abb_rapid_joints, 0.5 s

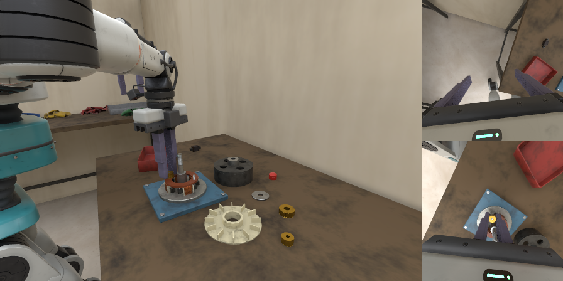R joints 75 96 -79 133 89 -87 -55, 285 -387 62, -1 0 -100, 100 4 -1, 20. L joints 124 16 -113 76 125 -88 53, 500 80 240, 0 0 -100, 0 -100 0, 128. Torso joints 348. Base. Camera -35 -801 292, 74 61 -29, 63 -78 -5
T_ROB_R: MoveAbsJ [75.2,96.2,-78.8,133.3,89.0,-86.8,-55.3], vmax, fine, tool0;
T_ROB_R: g_MoveTo 19.5;
T_ROB_L: MoveAbsJ [124.4,15.9,-112.6,75.9,124.8,-87.9,52.6], vmax, fine, tool0;
T_ROB_L: g_MoveTo 128.0;
Set_torso [348.0];
Set_base [0.0,0.0,0.0];

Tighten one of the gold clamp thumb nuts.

T_ROB_R: MoveAbsJ [80.3,96.1,-83.7,133.0,88.8,-87.2,-39.2], vmax, fine, tool0;
T_ROB_R: g_MoveTo 34.5;
T_ROB_L: MoveAbsJ [124.3,16.0,-112.5,75.9,124.6,-87.9,52.7], vmax, fine, tool0;
Set_base [-0.1,-0.1,0.0];
